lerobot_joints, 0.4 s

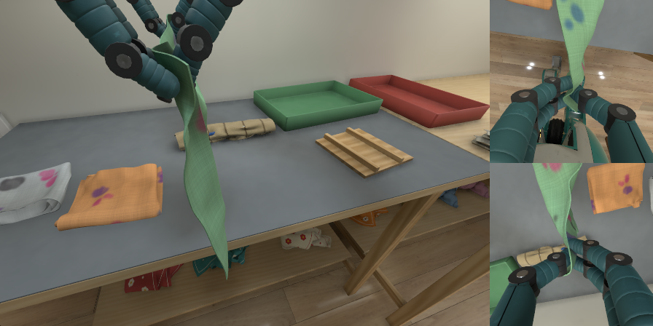R joints 100 26 -69 60 92 -96 -26, 544 -10 247, 1 0 -100, 16 99 0, 0, tips 0 -3 145, 12 4 147, -12 4 147. L joints 107 37 -78 109 -74 84 10, 332 -13 245, -5 0 -100, 11 -99 0, 0, tips 0 5 146, 12 -3 147, -12 -6 148. Torso joints 485. Base. Head -15 38. Camera 192 -22 274, 76 -21 -62, -26 -97 0
{"right_j1.pos": 100.0, "right_j2.pos": 25.8, "right_j3.pos": -69.1, "right_j4.pos": 60.2, "right_j5.pos": 91.6, "right_j6.pos": -95.8, "right_j7.pos": -25.6, "right_grip.pos": 0, "right_thumb_x.pos": 0.0, "right_thumb_y.pos": -2.6, "right_thumb_z.pos": 144.6, "right_index_x.pos": 11.5, "right_index_y.pos": 3.5, "right_index_z.pos": 147.1, "right_middle_x.pos": -11.5, "right_middle_y.pos": 3.6, "right_middle_z.pos": 147.1, "left_j1.pos": 107.1, "left_j2.pos": 37.2, "left_j3.pos": -77.7, "left_j4.pos": 109.4, "left_j5.pos": -73.9, "left_j6.pos": 84.0, "left_j7.pos": 10.0, "left_grip.pos": 0, "left_thumb_x.pos": 0.0, "left_thumb_y.pos": 5.4, "left_thumb_z.pos": 145.7, "left_index_x.pos": 11.5, "left_index_y.pos": -2.6, "left_index_z.pos": 146.7, "left_middle_x.pos": -11.5, "left_middle_y.pos": -5.6, "left_middle_z.pos": 147.6, "t1.pos": 485.0, "forward.pos": 0.0, "left.pos": 0.0, "turn_left.pos": 0.0, "pan.pos": -15.1, "tilt.pos": 38.0}

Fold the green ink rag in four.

{"right_j1.pos": 97.7, "right_j2.pos": 28.9, "right_j3.pos": -69.1, "right_j4.pos": 63.9, "right_j5.pos": 90.8, "right_j6.pos": -95.0, "right_j7.pos": -25.7, "right_grip.pos": 0, "right_thumb_x.pos": 0.0, "right_thumb_y.pos": 16.8, "right_thumb_z.pos": 132.5, "right_index_x.pos": 11.5, "right_index_y.pos": -13.2, "right_index_z.pos": 138.2, "right_middle_x.pos": -11.5, "right_middle_y.pos": -14.1, "right_middle_z.pos": 138.4, "left_j1.pos": 106.9, "left_j2.pos": 33.2, "left_j3.pos": -78.6, "left_j4.pos": 106.5, "left_j5.pos": -75.3, "left_j6.pos": 83.0, "left_j7.pos": 10.9, "left_grip.pos": 0, "left_thumb_x.pos": 0.0, "left_thumb_y.pos": -17.3, "left_thumb_z.pos": 132.3, "left_index_x.pos": 11.5, "left_index_y.pos": 14.9, "left_index_z.pos": 137.5, "left_middle_x.pos": -11.5, "left_middle_y.pos": 13.7, "left_middle_z.pos": 137.8, "t1.pos": 485.0, "forward.pos": 0.1, "left.pos": 0.2, "turn_left.pos": 0.0, "pan.pos": -15.1, "tilt.pos": 38.0}
